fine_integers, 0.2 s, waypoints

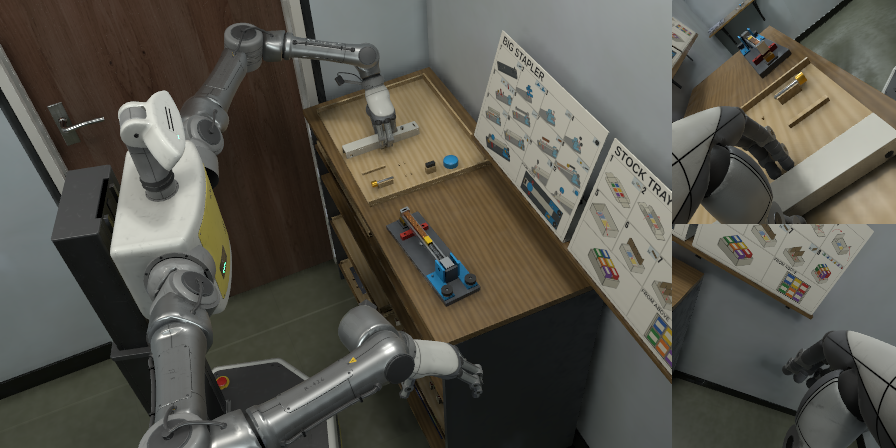R 532 -420 254, 0 0 -100, 100 -1 0, 104, tips 9 -10 133, 25 112 135, 7 113 135, -11 113 131. L 533 533 31, 0 0 -100, -26 97 0, 45, tips 14 -20 134, 25 -81 136, 7 -81 135, -11 -43 72. Base. Camera 442 -1109 1428, -3 69 -72, 99 -9 -13
53168,-42025,25407,22285,22142,-10,10370,876,-998,13307,2488,11226,13491,651,11269,13534,-1137,11309,13134,53274,53346,3143,4075,-31134,13,4529,1352,-1979,13406,2535,-8143,13561,695,-8112,13515,-1071,-4329,7187,0,0,0

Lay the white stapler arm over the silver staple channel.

53172,-42070,25389,22216,22215,-20,10370,877,-993,13308,2491,11222,13493,654,11266,13535,-1140,11305,13136,53318,53413,3200,4202,-31115,40,1618,1515,-2763,13407,2535,-6911,13563,692,-7082,13516,-1071,-4360,7143,2,5,5
